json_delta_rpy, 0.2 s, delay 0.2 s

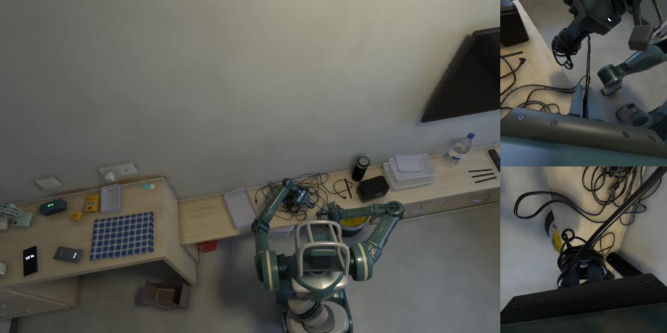R 420 -210 135, 50 -25 -83, 86 25 44, 14. L 447 -77 152, -48 -61 -63, -79 61 2, 5. Base. Camera -318 226 1998, 51 2 -86, -8 -99 -7

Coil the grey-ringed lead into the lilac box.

{"right": {"position": {"x": 0.7, "y": -0.1, "z": 0.4}, "rotation": {"roll": 0.3, "pitch": 0.2, "yaw": 0.2}, "grip": 0.00}, "left": {"position": {"x": -0.3, "y": -0.6, "z": -0.2}, "rotation": {"roll": -0.3, "pitch": 0.3, "yaw": -0.5}, "grip": 0.00}}
